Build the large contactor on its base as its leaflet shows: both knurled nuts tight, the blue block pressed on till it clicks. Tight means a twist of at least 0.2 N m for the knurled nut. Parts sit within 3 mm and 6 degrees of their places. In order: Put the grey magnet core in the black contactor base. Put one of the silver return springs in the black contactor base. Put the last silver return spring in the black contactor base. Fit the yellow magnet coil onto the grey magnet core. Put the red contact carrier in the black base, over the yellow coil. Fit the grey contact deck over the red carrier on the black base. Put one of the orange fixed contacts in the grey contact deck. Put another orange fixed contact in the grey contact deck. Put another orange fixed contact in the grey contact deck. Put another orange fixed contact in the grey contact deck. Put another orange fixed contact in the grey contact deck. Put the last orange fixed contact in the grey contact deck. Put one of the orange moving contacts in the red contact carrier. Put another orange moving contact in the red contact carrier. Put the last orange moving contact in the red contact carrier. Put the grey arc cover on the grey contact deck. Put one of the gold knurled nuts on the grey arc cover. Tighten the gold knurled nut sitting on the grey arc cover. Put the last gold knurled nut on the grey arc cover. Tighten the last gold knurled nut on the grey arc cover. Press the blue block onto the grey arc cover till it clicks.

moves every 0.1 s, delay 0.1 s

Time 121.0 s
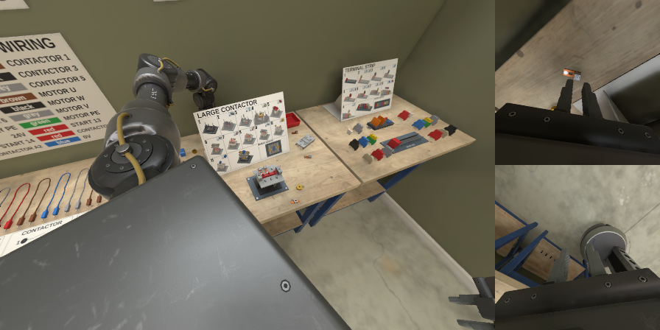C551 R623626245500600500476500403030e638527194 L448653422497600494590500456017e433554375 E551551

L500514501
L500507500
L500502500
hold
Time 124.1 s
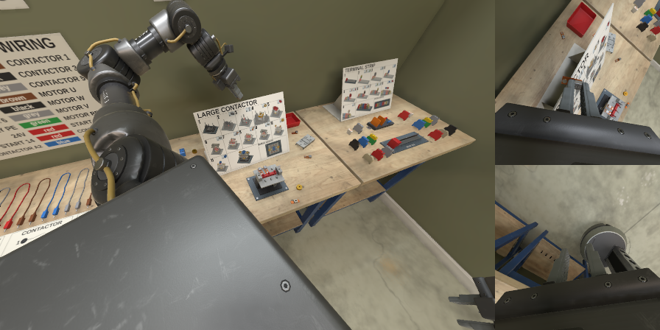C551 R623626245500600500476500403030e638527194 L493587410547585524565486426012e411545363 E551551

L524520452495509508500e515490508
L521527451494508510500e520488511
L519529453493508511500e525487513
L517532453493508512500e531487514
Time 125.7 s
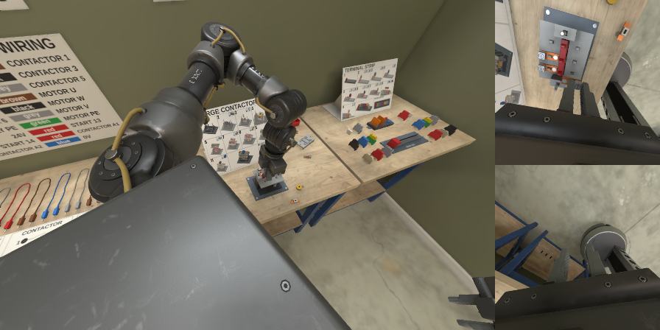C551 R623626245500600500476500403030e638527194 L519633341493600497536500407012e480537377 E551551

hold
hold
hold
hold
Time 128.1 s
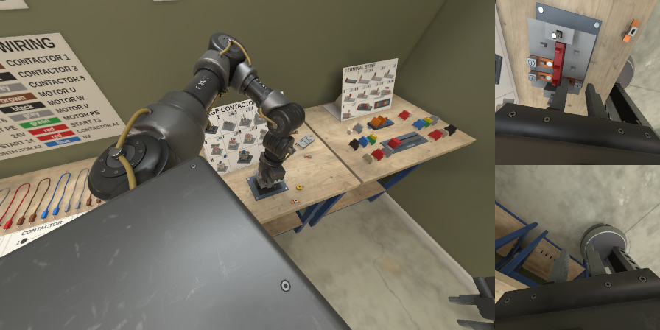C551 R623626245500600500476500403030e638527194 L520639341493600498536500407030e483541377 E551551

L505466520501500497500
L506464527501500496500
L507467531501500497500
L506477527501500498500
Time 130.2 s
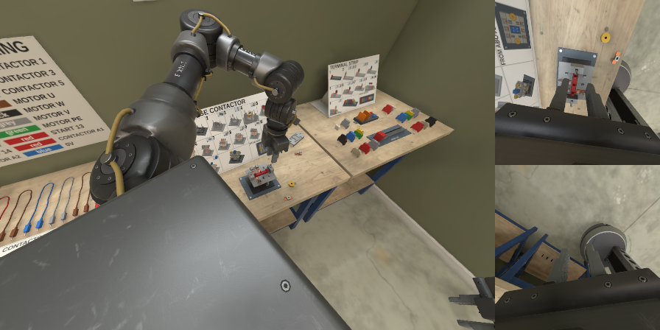C551 R623626245500600500476500403030e639527193 L524621357500600500536500407030e471531377 E551551

B500500441
L499500500 B500500453
B500500469
L498501501 B501500487
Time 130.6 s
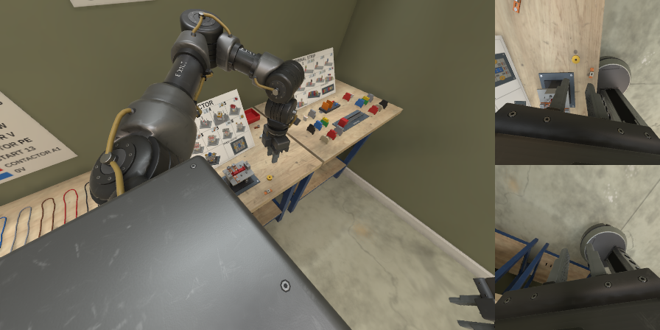C551 R623626245500600500476500403030e638527193 L524621357500600500536500407030e472531378 E551551

R499499502 L497501501 B507500498
B518500502
B530500501
L504501503 B542500500
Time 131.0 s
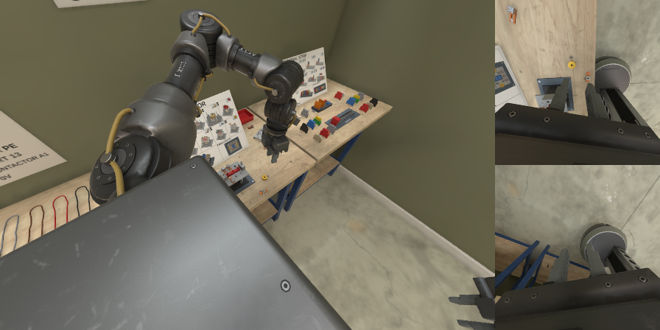C551 R624626245500600501476501403030e640527195 L524621357500600500536500407030e472531379 E551551

B551500500
B559500500
L501501501 B563500500
B568500500
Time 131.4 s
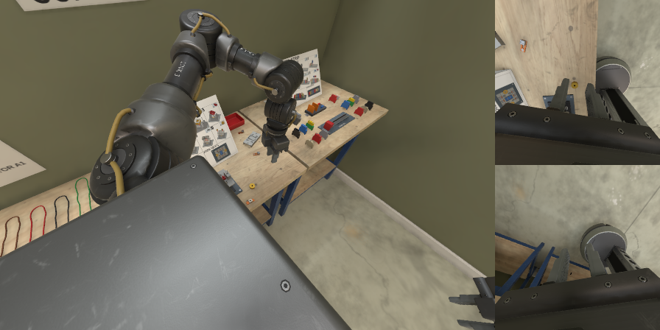C551 R623626245500600500476500403030e641527196 L523621357500600500536500407030e473531380 E551551

B568500500
B565500500
B562500500
B556500500
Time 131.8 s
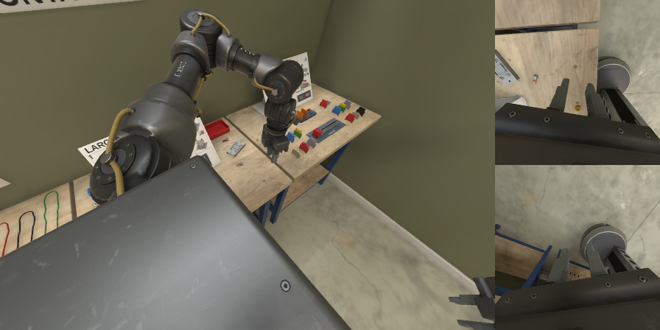C551 R623626245500600500476500403030e640527195 L523621357500600500536500407030e472531379 E551551

B547500500
B537500500
R498499499 B525500500
B514500500
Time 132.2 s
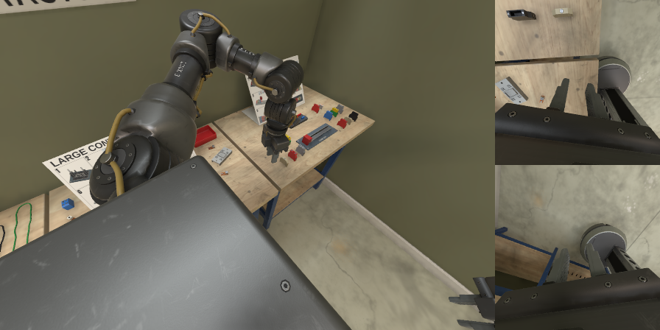C551 R623626245499600500476500403030e638527194 L523621357500600499536500407030e470531377 E551551

hold
hold
hold
hold
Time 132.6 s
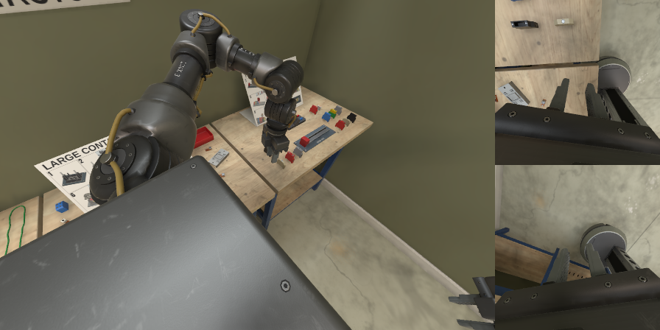C551 R623626245500600500476500403030e639527194 L524621357500600500536500407030e471531378 E551551

hold
hold
hold
hold
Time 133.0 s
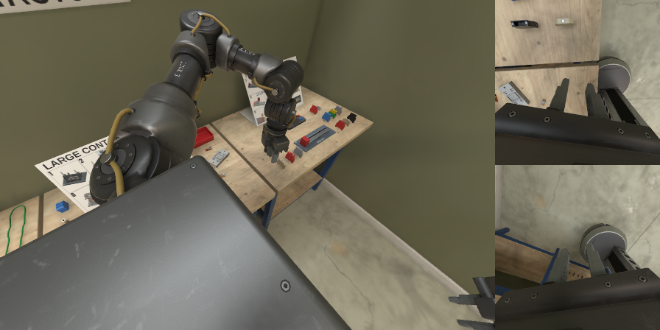C551 R623626245500600500476500403030e638527194 L523621357500600500536500407030e470531377 E551551

L497496510500500500495e495494499
L496494523500501500500e488490499
L493494538500502499500e481492499
L489497548500503500500
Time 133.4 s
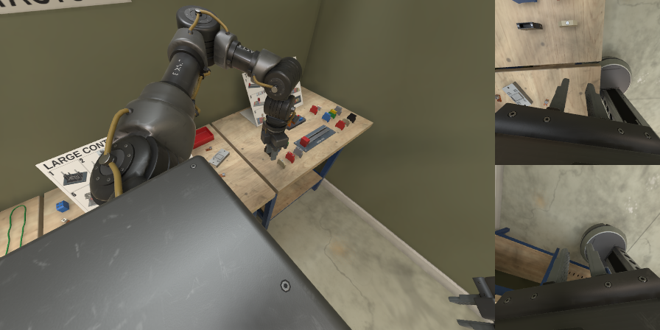C551 R623626245500600500476500403030e638527194 L523620361500600500535500406028e468529378 E551551

L486499554
L484501554501503499500
L482502554501503499500
L480502553501503499500
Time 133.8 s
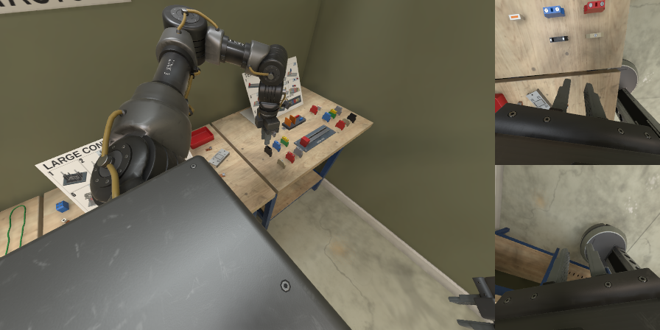C551 R623626245500600500476500403030e638527194 L517619382501600500532499405025e460530377 E551551

L478503551501503500500
L475504551501503500500
L473505549501504500500
L470505546501504499500
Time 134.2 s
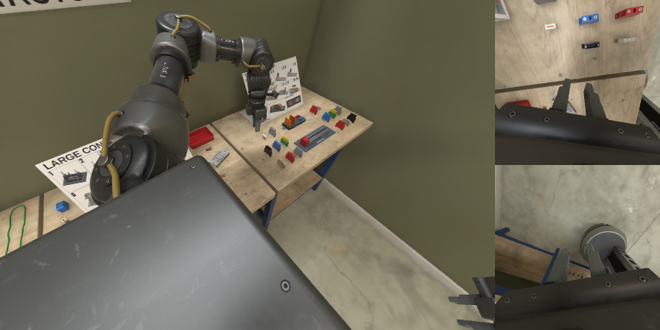C551 R623626245500600500476500403030e638527194 L507621406502600500527499404025e455533378 E551551

L465505543501504499500
L461505540501504499500
L458505535501504499500
L455505530501504500500
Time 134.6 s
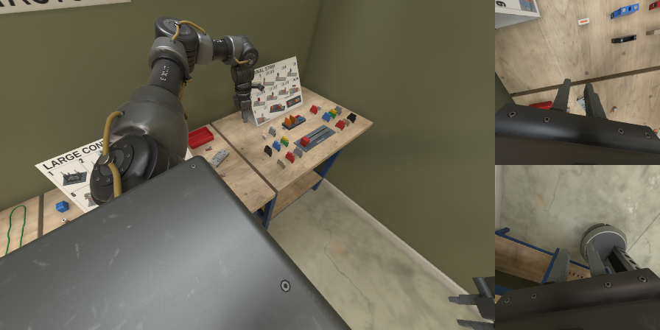C551 R623626245500600500476500403030e638527194 L492623423503600500521500402025e452536378 E551551

L450506525501504500500
L447506519500505500500e479510498
L445505511500505499500
L445505505500504499500
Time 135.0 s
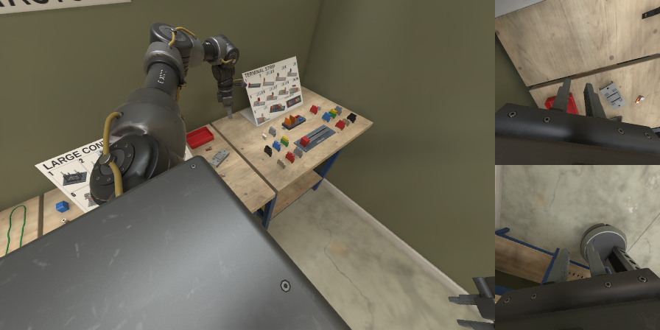C551 R623626245500600500476500403030e638527194 L471625433504600500515500401025e444539377 E551551

L444505499501504499500
L445505494501504500500
L445504489500503500500
L446504487500503500500
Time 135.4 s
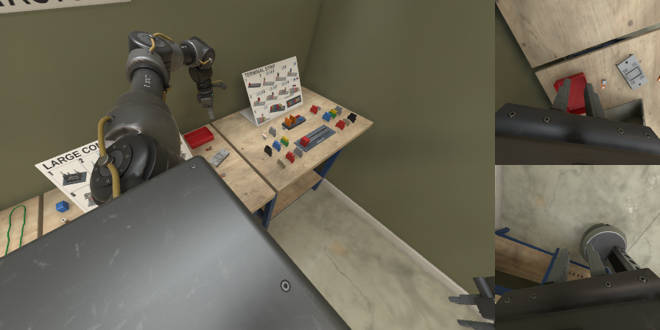C551 R623626245500600500476500403030e638527194 L451627432505600501509500400025e433541374 E551551

L447506483500503500500
L448508480500503500500
L450511478500503499500
L451513477500503499500
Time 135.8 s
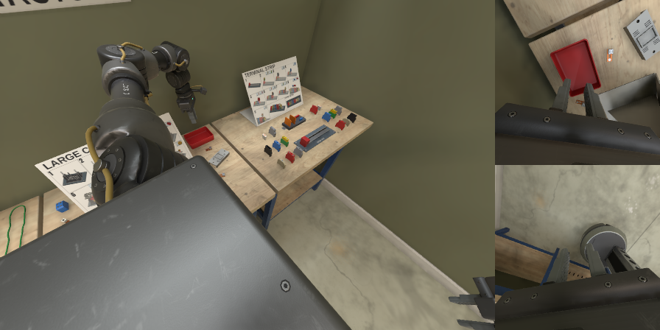C551 R623626245500600500476500403030e638527194 L429629425506600500505500400025e416546367 E551551

L453517476500503500500e467519477
Re499499501 L456521476500503500500e472507478
L461529478e477499483
L466536481e485497486
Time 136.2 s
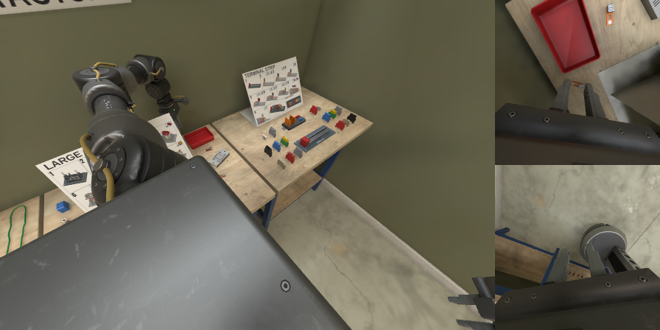C551 R623626245500600500476500403030e639527194 L410637416507600500501500400025e403554357 E551551

L476536486500501500500e493496495
L490529494
L499516499
L500506500
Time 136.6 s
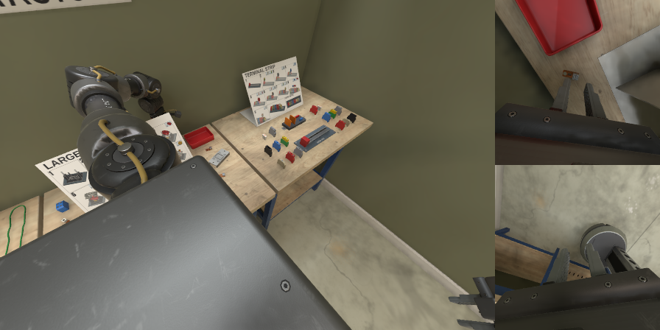C551 R623626245500600500476500403030e639526194 L401650411507600500499500400025e400553355 E551551

hold
hold
hold
L501508502
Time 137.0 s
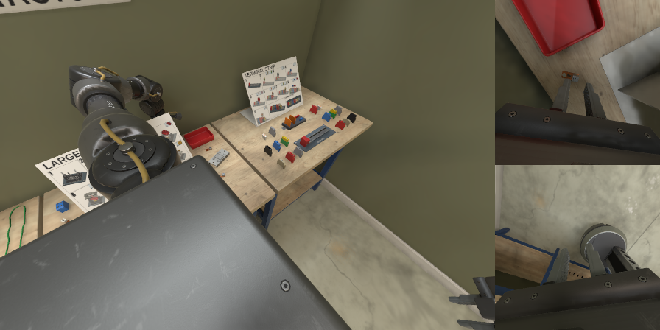C551 R623626245500600500476500403030e638526194 L401651410507600500500500400025e400553355 E551551

L503516503500500501500
L502518503
L501514501
L500507500
